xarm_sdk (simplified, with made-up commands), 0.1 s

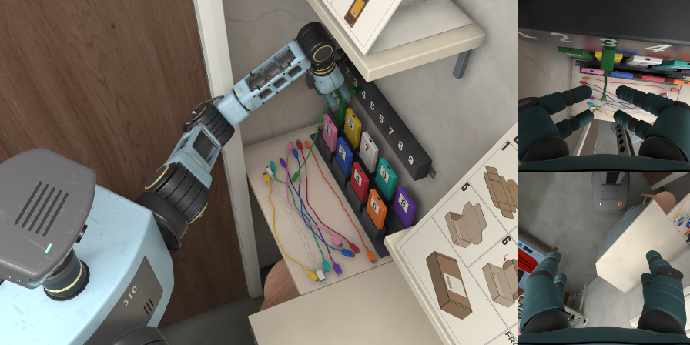R 331 -81 565, 0 0 -100, 0 100 0, 112, tips 19 -66 131, 19 66 131, -19 66 131, -19 -66 131. L 159 747 305, 9 28 -96, 83 -56 -8, 26, tips 19 21 109, 19 -21 109, -19 -21 109, -19 21 109. Base. Camera 502 -124 1240, -34 50 -80, 87 49 -6
right.set_servo_cartesian([330.7, -80.8, 564.6, -179.9, -0.2, 180.0])
right.set_gripper_position(850)
right.move_thumb(18.6, -65.8, 131.2)
right.move_index(18.6, 65.7, 131.2)
right.move_middle(-18.6, 65.7, 131.2)
right.move_ring(-18.6, -65.7, 131.2)
left.set_servo_cartesian([159.0, 747.0, 304.8, -175.2, -16.4, 54.7])
left.set_gripper_position(198)
left.move_thumb(18.6, 21.1, 109.4)
left.move_index(18.6, -21.1, 109.3)
left.move_middle(-18.6, -20.7, 109.5)
left.move_ring(-18.6, 20.8, 109.3)
base.move(0.0, 0.0, 0.0)

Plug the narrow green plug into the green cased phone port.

right.set_servo_cartesian([330.1, -81.4, 564.7, -179.9, -0.1, 180.0])
left.set_servo_cartesian([146.6, 733.1, 308.0, -175.3, -16.0, 54.7])
left.set_gripper_position(201)
left.move_thumb(18.6, 21.5, 109.3)
left.move_index(18.6, -21.2, 109.2)
left.move_middle(-18.6, -20.8, 109.4)
left.move_ring(-18.6, 20.6, 109.2)
base.move(0.1, 0.1, 0.0)
